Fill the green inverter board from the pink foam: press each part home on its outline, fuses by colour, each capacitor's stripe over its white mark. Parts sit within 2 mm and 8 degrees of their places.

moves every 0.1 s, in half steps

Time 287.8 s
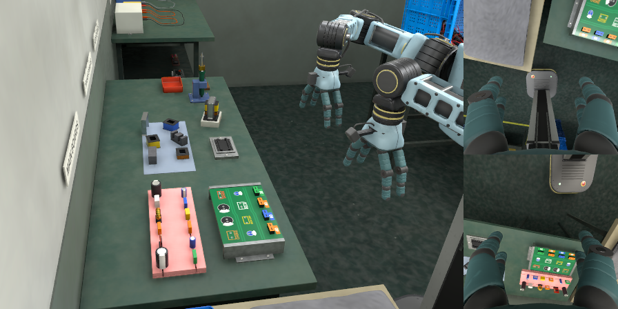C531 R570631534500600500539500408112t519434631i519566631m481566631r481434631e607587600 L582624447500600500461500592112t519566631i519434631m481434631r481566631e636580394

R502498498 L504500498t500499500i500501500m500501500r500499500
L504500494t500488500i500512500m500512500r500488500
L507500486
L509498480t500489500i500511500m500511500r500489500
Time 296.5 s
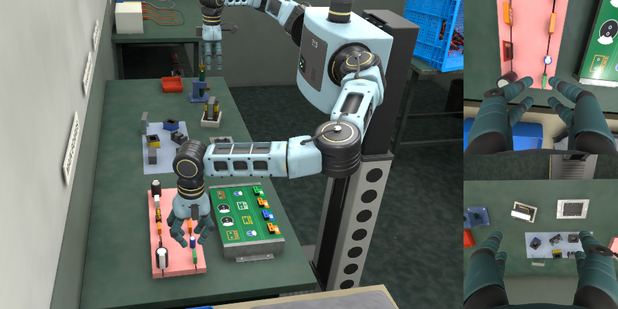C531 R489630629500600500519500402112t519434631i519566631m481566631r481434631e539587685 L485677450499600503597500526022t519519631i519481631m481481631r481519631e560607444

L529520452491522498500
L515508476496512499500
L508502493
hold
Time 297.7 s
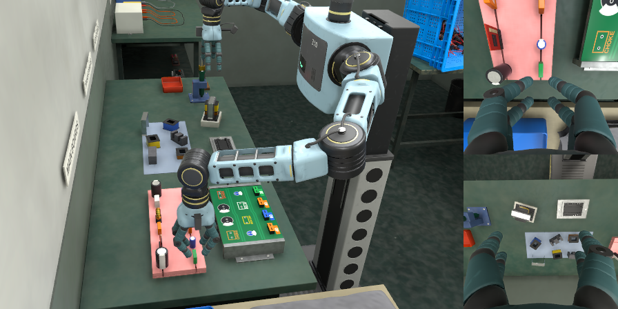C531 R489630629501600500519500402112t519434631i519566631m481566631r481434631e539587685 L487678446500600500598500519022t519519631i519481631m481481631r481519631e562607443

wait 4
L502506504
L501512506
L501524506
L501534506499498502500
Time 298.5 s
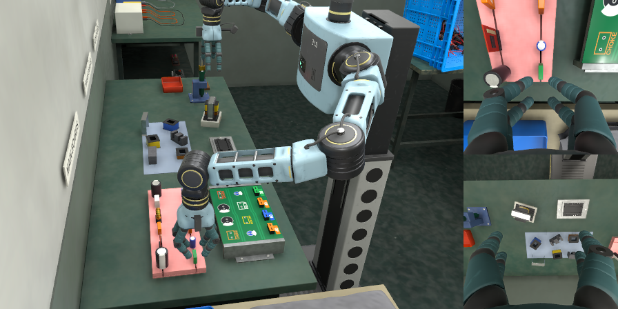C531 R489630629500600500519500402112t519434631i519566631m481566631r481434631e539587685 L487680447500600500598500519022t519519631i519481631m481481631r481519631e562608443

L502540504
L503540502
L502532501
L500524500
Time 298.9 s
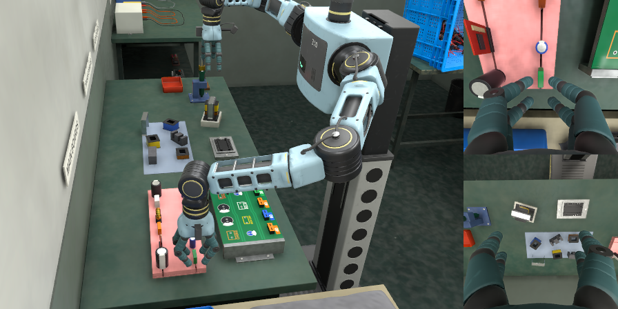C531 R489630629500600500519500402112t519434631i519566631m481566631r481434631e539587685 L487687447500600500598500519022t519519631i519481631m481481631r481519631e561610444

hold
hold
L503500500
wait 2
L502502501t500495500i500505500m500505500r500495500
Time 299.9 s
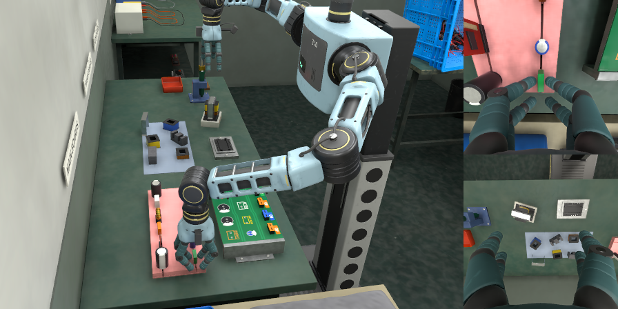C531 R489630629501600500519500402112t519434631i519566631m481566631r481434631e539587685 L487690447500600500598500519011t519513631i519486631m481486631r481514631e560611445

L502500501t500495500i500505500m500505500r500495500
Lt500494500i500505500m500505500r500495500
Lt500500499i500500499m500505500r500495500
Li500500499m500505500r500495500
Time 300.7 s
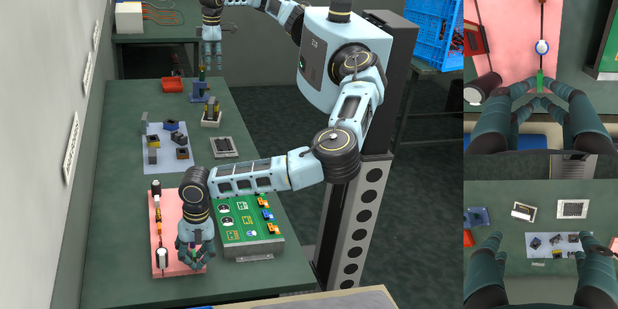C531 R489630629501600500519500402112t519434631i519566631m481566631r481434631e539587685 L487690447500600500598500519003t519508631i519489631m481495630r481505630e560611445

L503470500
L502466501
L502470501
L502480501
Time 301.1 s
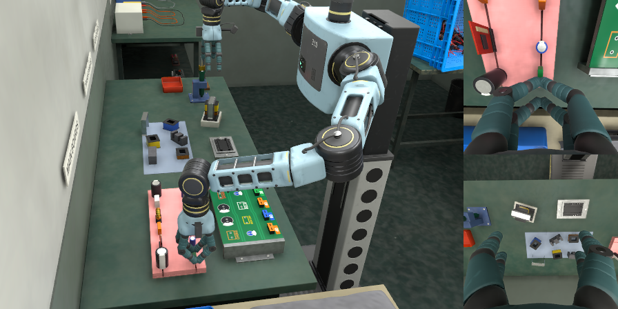C531 R489630629501600500519500402112t519434631i519566631m481566631r481434631e539587685 L487685447499600500598501519000t519504629i519494629m481495630r481505630e561609444

hold
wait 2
Lt500485491i500525485
Lt500492495i500517490m500516490r500484490
Lt500506500i500500498m500499498r500501498
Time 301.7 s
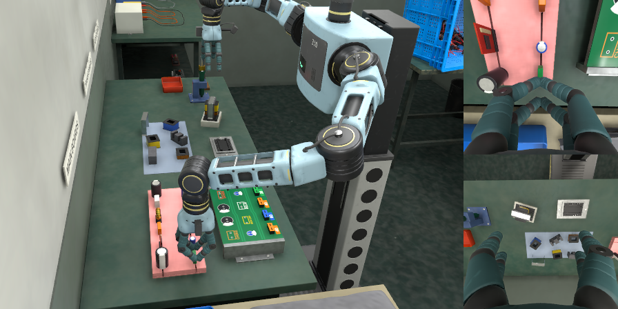C531 R489630629501600500519500402112t519434631i519566631m481566631r481434631e539587685 L487684447500600500598500519000t519504629i519494629m481495630r481505630e562609444

Lt500516502i500487501m500486501r500514501
Lt500515502i500485502m500485502r500515502
Lm500487502r500513502
Li500493501
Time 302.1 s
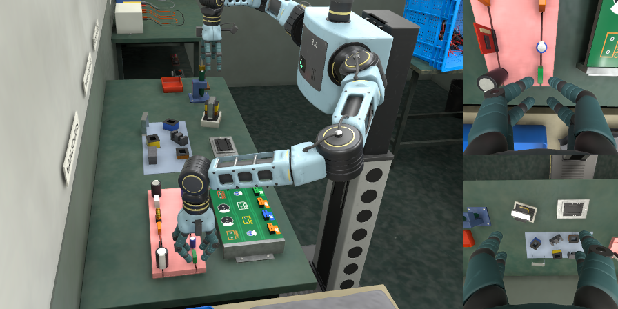C531 R489630629501600500519500402112t519434631i519566631m481566631r481434631e539587685 L487684447500600500598500519023t519520631i519481631m481481631r481519631e561609444

hold
Li500499500m500499500r500501500
hold
Lt500499500i500501500m500501500r500499500
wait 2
L501502498
L500506500
L500512500
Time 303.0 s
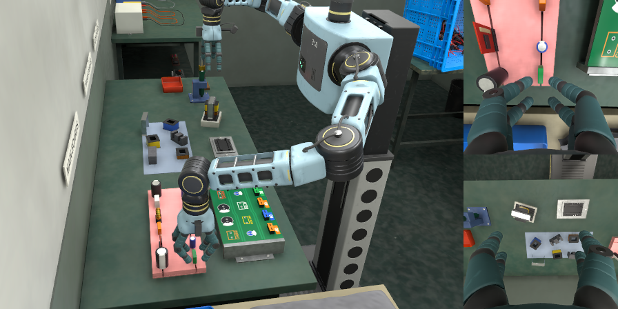C531 R489630629500600500519500402112t519434631i519566631m481566631r481434631e539587685 L487684447500600500598500519023t519519631i519480631m481480631r481520631e561609444

L502516501
L502520501
L502520501
L502518501
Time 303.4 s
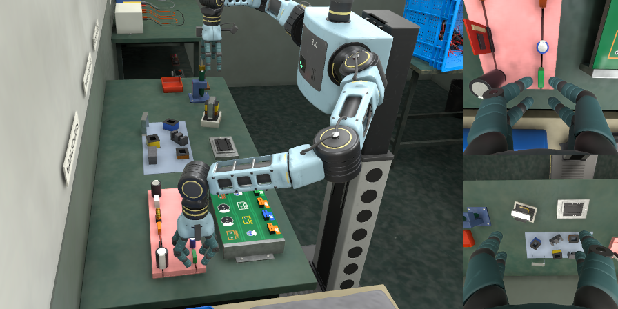C531 R489630629500600500519500402112t519434631i519566631m481566631r481434631e539587685 L487688447500600500598500520023t519519631i519480631m481480631r481520631e561610444

L502512501
L503506500
L503502500
hold
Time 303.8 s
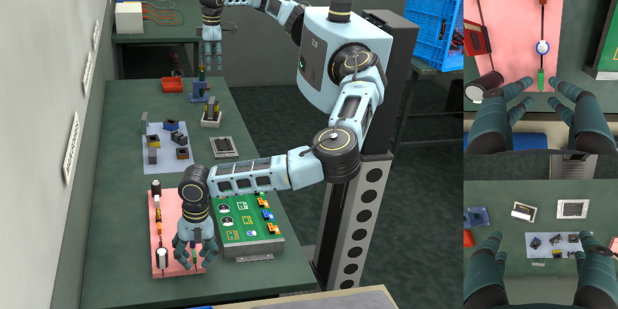C531 R489630629501600500519500402112t519434631i519566631m481566631r481434631e539587685 L487689447500600500598500519023t519519631i519480631m481480631r481520631e560611445

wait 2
L500502500t500495500i500504500m500505500r500495500
L500506500
L502506501t500495500i500504500m500505500r500495500
L502504501t500495500i500504500m500505500r500495500
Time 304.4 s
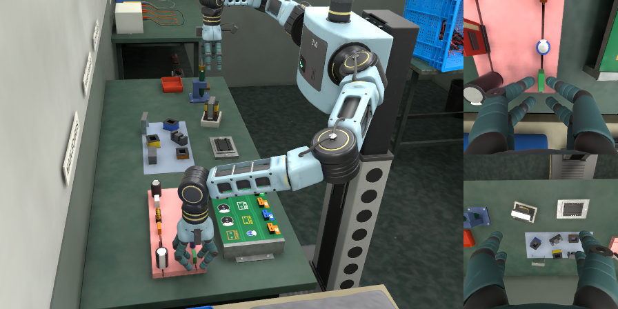C531 R489630629501600500519500402112t519434631i519566631m481566631r481434631e539587685 L487690447500600500598500519015t519515631i519484631m481485631r481515631e560611445

Lt500495500i500504500m500505500r500495500
Lt500495500i500504500m500505500r500495500
Lt500495500i500504500m500505500r500495500
Lt500499500i500502500m500505500r500495500
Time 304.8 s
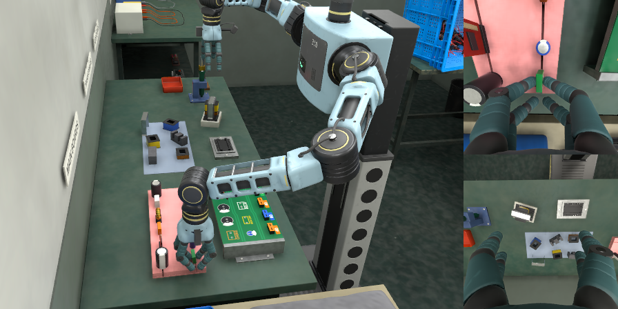C531 R489630629500600500519500402112t519434631i519566631m481566631r481434631e539587685 L487691447500600500598500519007t519510631i519487631m481490631r481510631e560612445

Li500499500m500505500r500495500
Lt500498499i500502499m500501499r500499499
L503496500t500490496i500513495m500511495r500489495
L503490500t500483492i500524488m500521487r500479487
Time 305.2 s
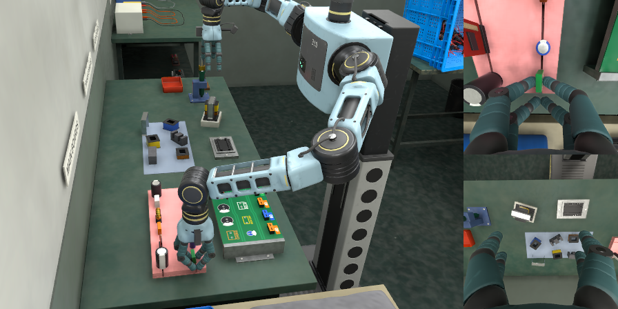C531 R489630629501600500519500402112t519434631i519566631m481566631r481434631e539587685 L487691447500600500598500519006t519509631i519487631m481493631r481507631e560612445

L503478500t500480489i500530483m500527483r500473483
L502468501
L502466501
L502470501
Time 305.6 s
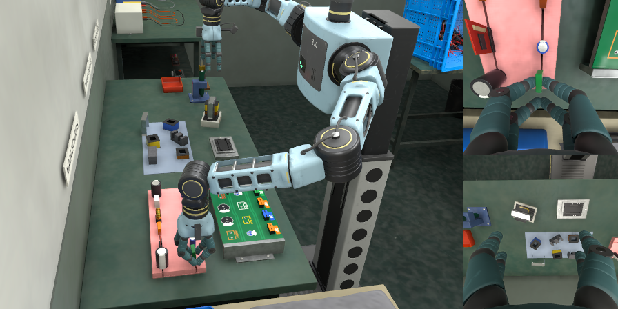C531 R489630629501600500519500402112t519434631i519566631m481566631r481434631e539587685 L487686447499600500598501519003t519507630i519488631m481495630r481505630e561610444

L503480500i500529483
hold
hold
hold
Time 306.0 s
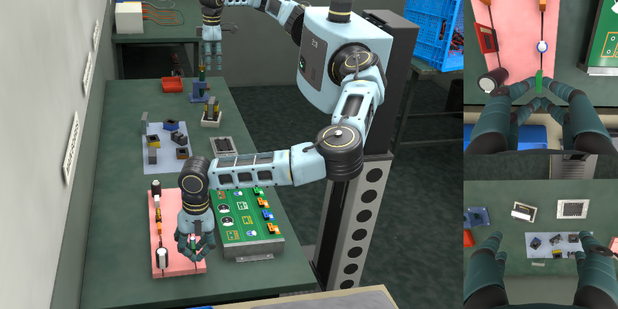C531 R489630629501600500519500402112t519434631i519566631m481566631r481434631e539587685 L487684447500600500598500519003t519507630i519488631m481495630r481505630e561609444

L507492510
L516486525
L535482551
L553480577499500502500
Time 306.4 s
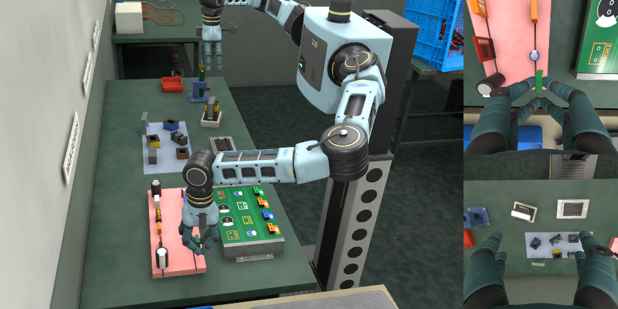C531 R489630629501600500519500402112t519434631i519566631m481566631r481434631e539587685 L490681453499600500598501519003t519507630i519488631m481495630r481505630e564608443

L569478604500500503500
L584478622500500503500
L590480634500500503500
L593482637500498503500
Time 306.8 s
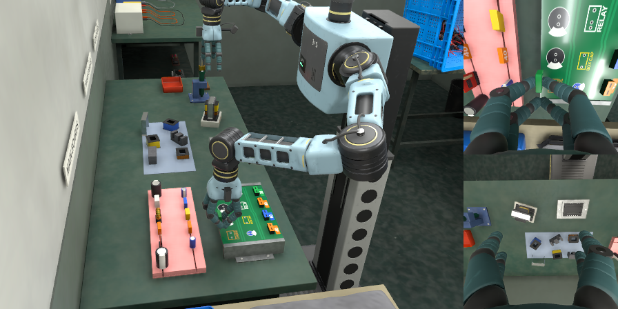C531 R489630629501600500519500402112t519434631i519566631m481566631r481434631e539587685 L504678474496600498598504519003t519507630i519488631m481495630r481505630e571606440

L593486637500498503500
L591488635
L584490628503500502500
L577492617503500502500
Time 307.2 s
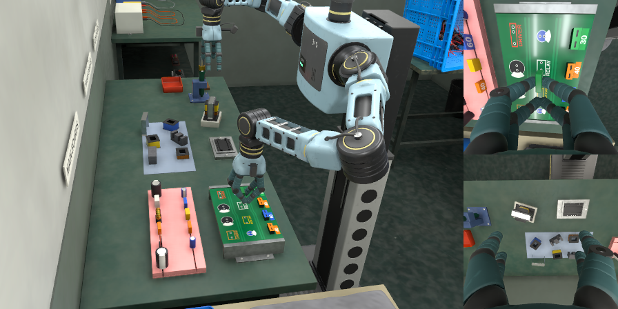C531 R489630629501600500519500402112t519434631i519566631m481566631r481434631e539587685 L519676497494600498598506520003t519507630i519488631m481495630r481505630e572608440

L567496597
L554500578502498501500
L537504555
L524506535
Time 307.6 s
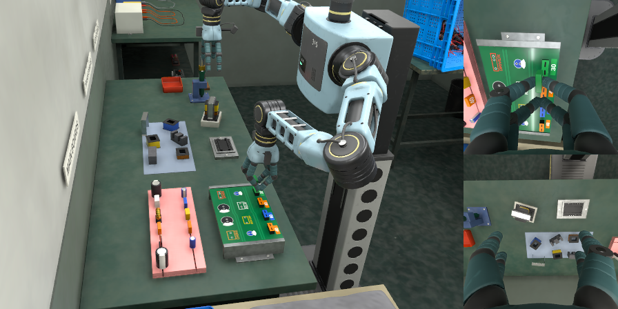C531 R489630629501600500519500402112t519434631i519566631m481566631r481434631e539587685 L528676510493600499597507521003t519507630i519488631m481495630r481505630e567613443

L514506518500500500500
hold
hold
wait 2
Lt500482491i500530482
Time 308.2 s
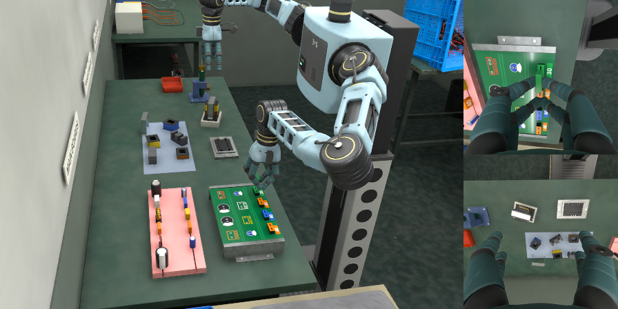C531 R489630629501600500519500402112t519434631i519566631m481566631r481434631e539587685 L529676512493600499598507521003t519507630i519488631m481495630r481505630e566615444

hold
L502500497
hold
hold
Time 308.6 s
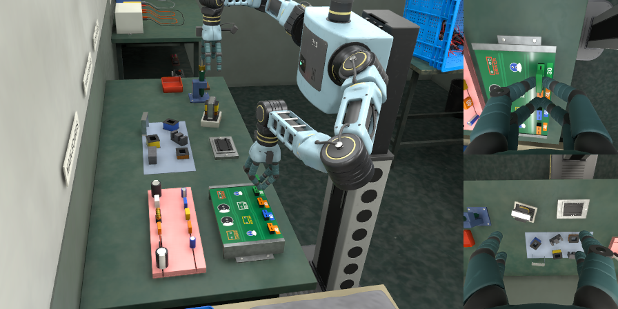C531 R489630629501600500519500402112t519434631i519566631m481566631r481434631e539587685 L529677511493600499598507521003t519508631i519489631m481495630r481505630e566615444

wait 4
L502500501
L502502501
L502504501
L502506501
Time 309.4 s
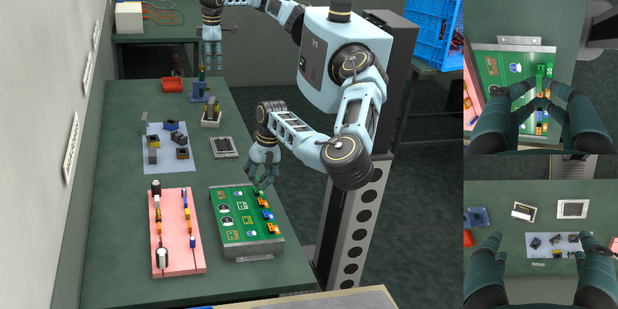C531 R489630629501600500519500402112t519434631i519566631m481566631r481434631e539587685 L529677512493600499598507521003t519508631i519489631m481495630r481505630e566615444

L500506503501502498500
L500506503
hold
L500504500
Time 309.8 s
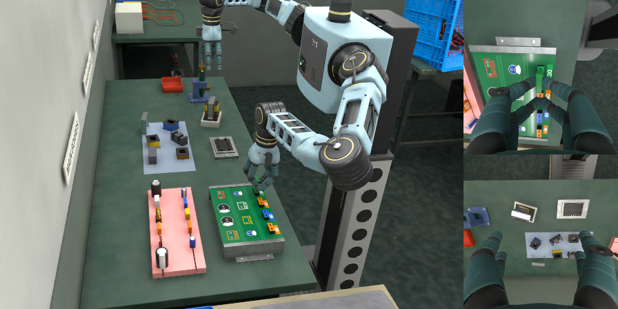C531 R489630629501600500519500402112t519434631i519566631m481566631r481434631e539587685 L529678512494600499598506520003t519508631i519489631m481495630r481505630e566615444

L501502498
hold
hold
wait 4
L503502500498498499500
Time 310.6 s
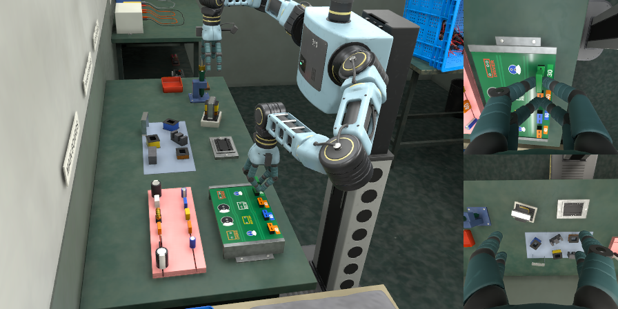C531 R489630629501600500519500402112t519434631i519566631m481566631r481434631e539587685 L528678512494600499598506520003t519508631i519489631m481495630r481505630e566615444

L502504501
L502508501
L503510500
L503510500
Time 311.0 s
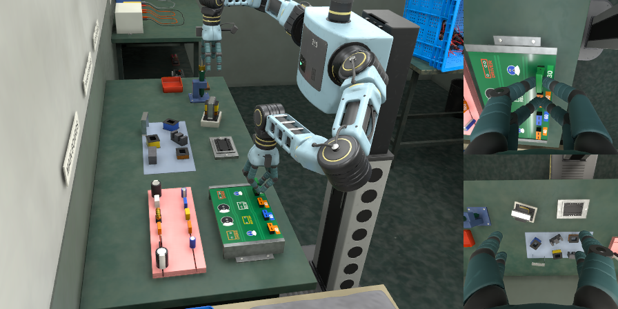C531 R489630629501600500519500402112t519434631i519566631m481566631r481434631e539587685 L529680512495600498598506521003t519508631i519489631m481495630r481505630e565616445

L503510500
L503508500
L503508500
hold
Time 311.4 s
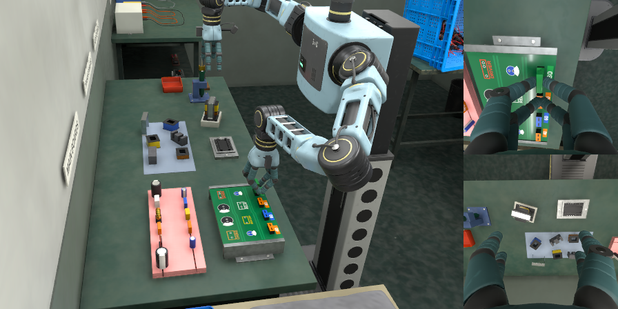C531 R489630629500600500519500402112t519434631i519566631m481566631r481434631e539587685 L529681512494600499598506521003t518508631i519489630m481495630r481505630e565616445

L501506498
Le494496501
hold
hold
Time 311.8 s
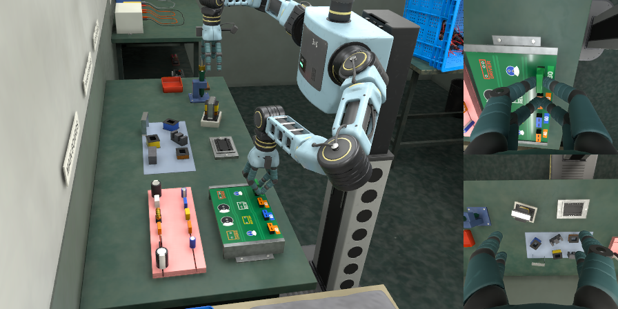C531 R489630629500600500519500402112t519434631i519566631m481566631r481434631e539587685 L528681512494600499598506521003t518508631i519489630m481495630r481505630e565616445

hold
L503510500
L503514500
L503520500
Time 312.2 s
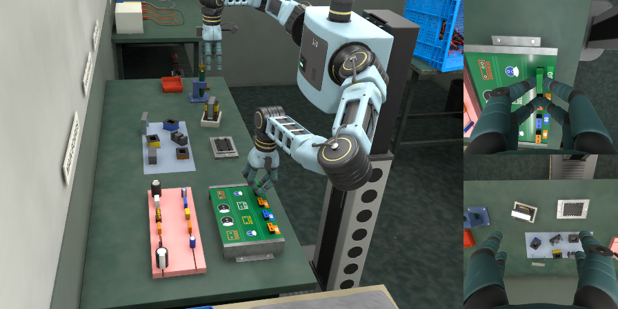C531 R489630629500600500519500402112t519434631i519566631m481566631r481434631e539587685 L529681512494600499598506521002t518508631i519489630m481495630r481505630e565616445

L501522498
L501524498t500481490i500528484
L501524498
hold
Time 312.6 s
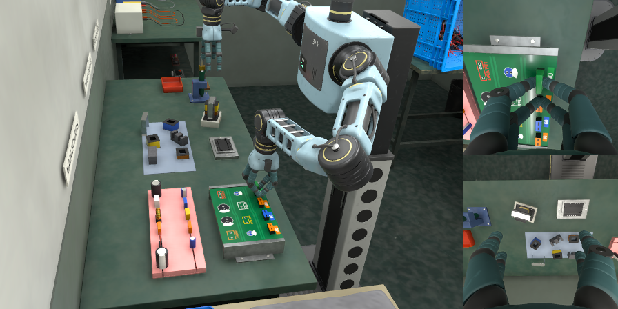C531 R489630629500600500519500402112t519434631i519566631m481566631r481434631e539587685 L529683512494600499598506521002t518507630i519489630m481495630r481505630e565616445

hold
L501510498
L501502498
hold
hold
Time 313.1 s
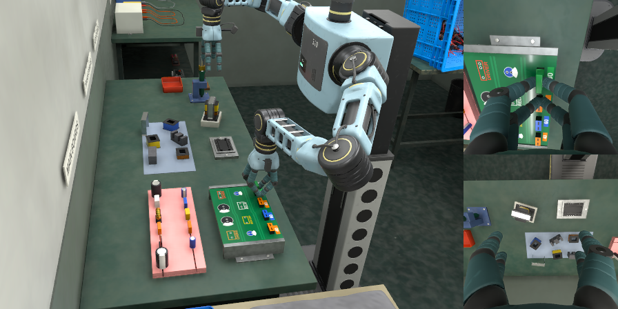C531 R489631629501600500519500402112t519434631i519566631m481566631r481434631e539587685 L529683512494600499598506521003t518507630i519489630m481495630r481505630e565616445

L503504500498500499500
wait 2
L503500500
L503496500
hold
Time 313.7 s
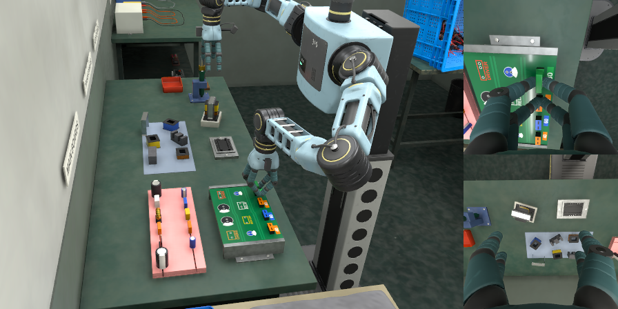C531 R489630629501600500519500402112t519434631i519566631m481566631r481434631e539587685 L529683512495600499598505521003t518507630i519488630m481495630r481505630e565616445

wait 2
Lt500490495i500515493m500514493r500487493
Lt500501500i500501500m500499500r500499500
Lt500502500i500498500m500498500r500502500
Lt500504500i500496500m500496500r500504500
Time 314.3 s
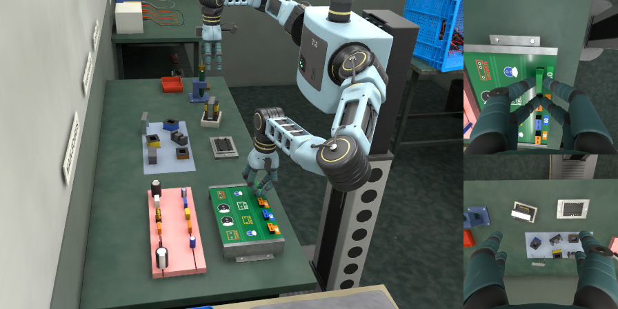C531 R489630629500600500519500402112t519434631i519566631m481566631r481434631e539587685 L529682512495600498598505521007t518509631i519486631m481493630r481506630e565616445

Lt500507500i500494500m500493500r500508500
Lt500507500i500493500m500493500r500508500
Li500497500m500493500
Li500502500r500504500
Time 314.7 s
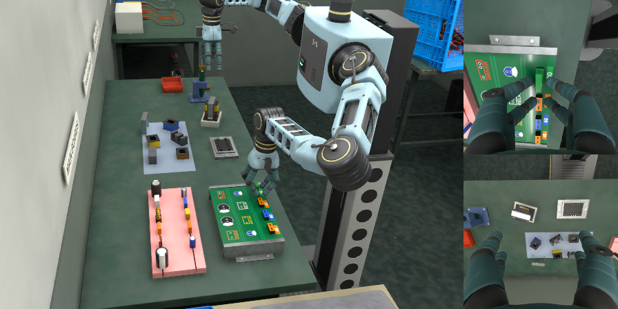C531 R489630629501600500519500402112t519434631i519566631m481566631r481434631e539587685 L529682512495600498598505521020t518516631i519480631m481486630r481514630e565616445

Lm500498501r500502501
Lm500499501
Li500501500
Lr500501500
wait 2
L498486499t500503500i500497500m500497500r500503500
